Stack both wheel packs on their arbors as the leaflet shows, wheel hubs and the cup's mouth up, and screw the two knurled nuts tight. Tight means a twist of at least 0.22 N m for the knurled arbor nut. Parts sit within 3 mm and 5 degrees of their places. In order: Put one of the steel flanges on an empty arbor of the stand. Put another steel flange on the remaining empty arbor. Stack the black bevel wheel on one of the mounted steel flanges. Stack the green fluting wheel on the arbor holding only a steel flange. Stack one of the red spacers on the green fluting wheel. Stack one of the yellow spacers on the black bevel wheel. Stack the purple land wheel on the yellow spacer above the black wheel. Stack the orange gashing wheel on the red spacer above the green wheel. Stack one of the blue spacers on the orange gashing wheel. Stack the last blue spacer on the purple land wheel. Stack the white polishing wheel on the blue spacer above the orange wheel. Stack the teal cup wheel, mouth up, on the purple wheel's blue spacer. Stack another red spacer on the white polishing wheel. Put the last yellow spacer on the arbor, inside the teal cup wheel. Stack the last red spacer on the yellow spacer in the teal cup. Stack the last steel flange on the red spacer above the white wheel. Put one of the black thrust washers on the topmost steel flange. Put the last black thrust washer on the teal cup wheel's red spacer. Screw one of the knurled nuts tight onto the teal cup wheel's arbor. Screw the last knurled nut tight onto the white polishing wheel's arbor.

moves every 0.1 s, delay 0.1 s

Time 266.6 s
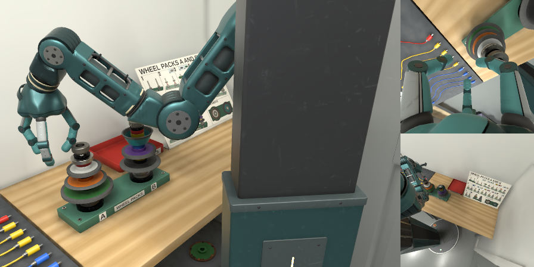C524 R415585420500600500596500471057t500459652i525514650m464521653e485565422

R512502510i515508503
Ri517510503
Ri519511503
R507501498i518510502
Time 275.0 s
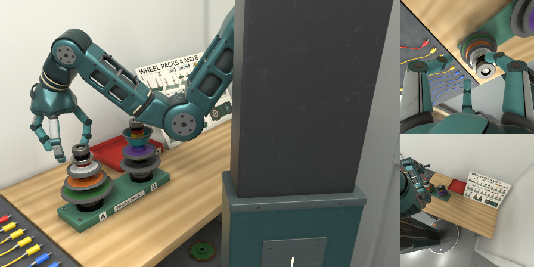C524 R420586426500600500596500471072t500459652i544525653m464521653e490568425

R510500495i494496500
R507501486i492495500
R505501482
R503500482i496497500
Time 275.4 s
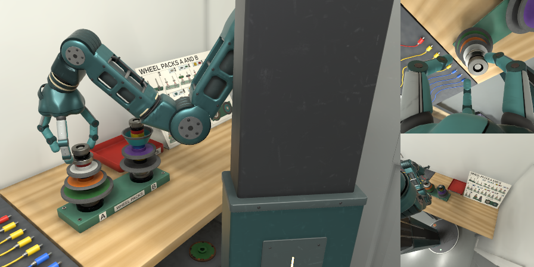C524 R423586422500600501596500471070t500459652i542524653m464521653e492569423

R502500482i493496499
R499500483i490494499
R495500484i487493498
R491500486i486492498
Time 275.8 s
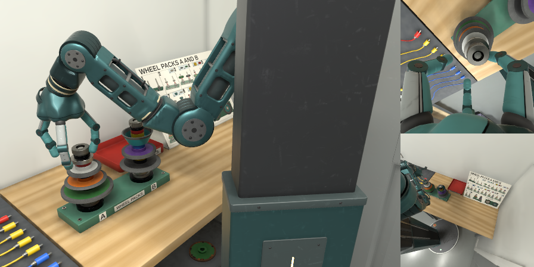C524 R425586416500600501596500470072t500459652i544526654m464521653e492569421

R487500487i484491497
R485499490i483490497
R485500492i489494497
R487500496i501500500
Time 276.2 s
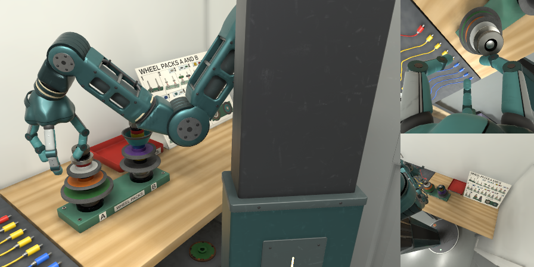C524 R420586411500600500596500470060t500459652i528516651m464521653e489567418

R490500504i506504502
R493499512i508504502
R494500515
R494501518i506503501
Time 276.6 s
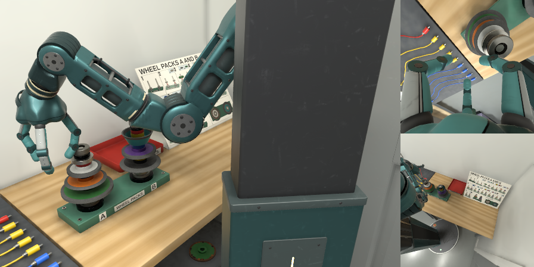C524 R416586413500600500596500471061t500459652i529517651m464521653e486565419

R496502520i508505502
R501502522i510506502
R507503520i513507503
R512503517i515508503
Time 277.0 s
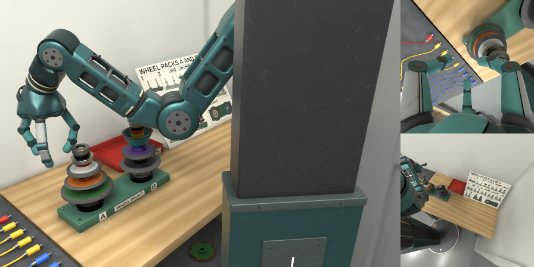C524 R414586420499600500596501471059t500459652i527516651m464521653e486565422

R515503514i517510503
R518503512i519511503
R521504511i522513503
R521501506i514508501
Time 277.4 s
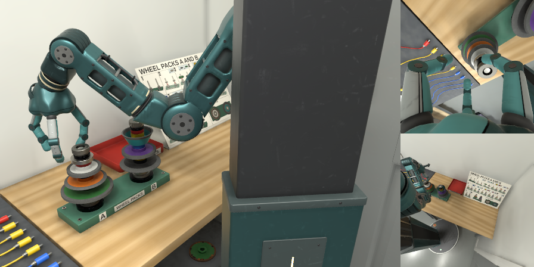C524 R420586426500600500596500471071t500459652i543525654m464521653e490568425

R523500501i498499500
R522500498i491495499
R513500498i489494499
R505500499
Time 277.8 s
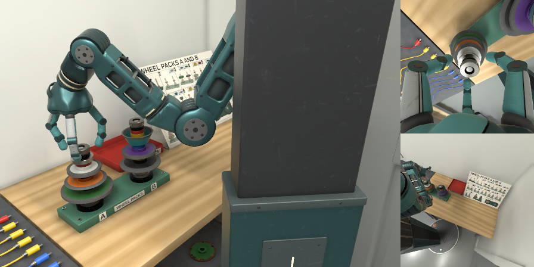C524 R428586426499600500596501471068t500459652i539523653m464521653e495571425

hold
hold
R492500488
R485500477
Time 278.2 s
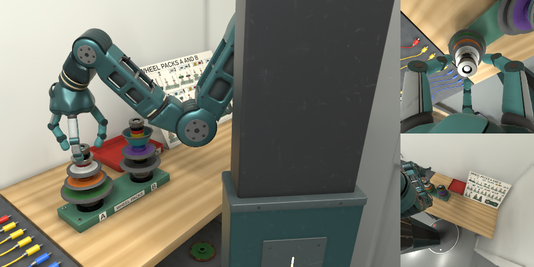C524 R427586424500600500596500471066t500459652i536521653m464521653e494571425

R487500475
R494500480
R496499484i490495499
R494499485i487492498
